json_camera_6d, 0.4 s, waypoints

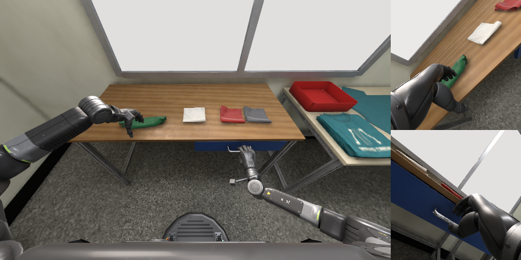R 256 135 754, -1 -12 99, 0 -99 -12, 29, tips 15 25 125, 21 69 125, 4 68 125, -13 69 122, -28 71 110. L -290 -13 640, 0 65 76, -21 74 -64, 83, tips 15 2 125, 21 -96 126, 4 -95 125, -12 -96 122, -28 -97 106. Base. Head 0 49. Camera 1446, 0 -66 -75
{"right": {"position": [0.256, 0.135, 0.754], "rotation": [-1.000, 0.001, -0.005, 0.000, -0.993, -0.122], "gripper": 0.029, "thumb": [0.015, 0.025, 0.125], "index": [0.021, 0.069, 0.125], "middle": [0.004, 0.068, 0.125], "ring": [-0.013, 0.069, 0.122], "little": [-0.028, 0.071, 0.110]}, "left": {"position": [-0.290, -0.013, 0.640], "rotation": [0.977, 0.160, -0.139, -0.212, 0.739, -0.640], "gripper": 0.083, "thumb": [0.015, 0.002, 0.125], "index": [0.021, -0.096, 0.126], "middle": [0.004, -0.095, 0.125], "ring": [-0.012, -0.096, 0.122], "little": [-0.028, -0.097, 0.106]}, "base": [0.000, 0.000, 0.000], "head": [-0.001, 0.849]}

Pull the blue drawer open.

{"right": {"position": [0.256, 0.133, 0.793], "rotation": [-1.000, 0.006, 0.001, -0.006, -0.993, -0.121], "gripper": 0.028, "thumb": [0.015, 0.025, 0.125], "index": [0.021, 0.069, 0.125], "middle": [0.004, 0.068, 0.125], "ring": [-0.013, 0.069, 0.122], "little": [-0.028, 0.071, 0.110]}, "left": {"position": [-0.290, -0.013, 0.641], "rotation": [0.977, 0.160, -0.139, -0.212, 0.738, -0.641], "gripper": 0.083, "thumb": [0.015, 0.002, 0.125], "index": [0.021, -0.096, 0.126], "middle": [0.004, -0.096, 0.125], "ring": [-0.012, -0.097, 0.122], "little": [-0.028, -0.097, 0.106]}, "base": [0.000, 0.000, 0.000], "head": [-0.001, 0.848]}
